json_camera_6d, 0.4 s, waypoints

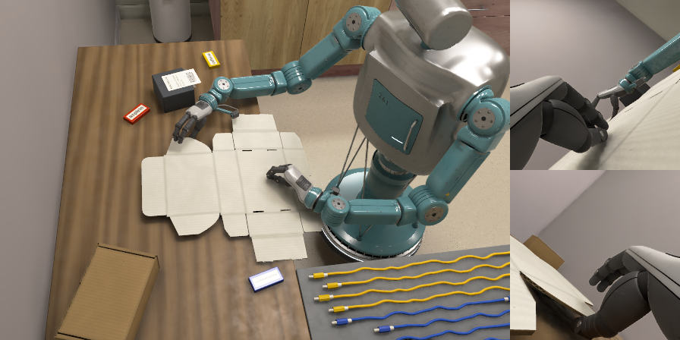R -218 -92 1475, -46 89 6, -28 -8 -96, 52, tips 15 13 125, 21 80 126, 4 80 125. L 55 15 1440, -70 -5 71, 42 78 46, 0, tips 14 -41 123, 21 -51 125, 4 -49 125. Base. Camera 1940, 6 -62 -79
{"right": {"position": [-0.218, -0.092, 1.475], "rotation": [0.843, 0.452, -0.290, -0.284, -0.084, -0.955], "gripper": 0.052, "thumb": [0.015, 0.013, 0.125], "index": [0.021, 0.080, 0.126], "middle": [0.004, 0.080, 0.125]}, "left": {"position": [0.055, 0.015, 1.440], "rotation": [0.583, -0.621, 0.524, 0.416, 0.782, 0.464], "gripper": 0.000, "thumb": [0.014, -0.041, 0.123], "index": [0.021, -0.051, 0.125], "middle": [0.004, -0.049, 0.125]}, "base": [0.000, 0.000, 0.000]}

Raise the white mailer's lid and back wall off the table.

{"right": {"position": [-0.218, -0.092, 1.475], "rotation": [0.844, 0.452, -0.290, -0.283, -0.084, -0.955], "gripper": 0.051, "thumb": [0.015, 0.014, 0.124], "index": [0.021, 0.080, 0.126], "middle": [0.004, 0.080, 0.125]}, "left": {"position": [0.049, 0.028, 1.454], "rotation": [0.580, -0.621, 0.527, 0.417, 0.782, 0.464], "gripper": 0.000, "thumb": [0.017, -0.063, 0.113], "index": [0.020, -0.036, 0.118], "middle": [0.005, -0.042, 0.120]}, "base": [0.000, 0.000, 0.000]}
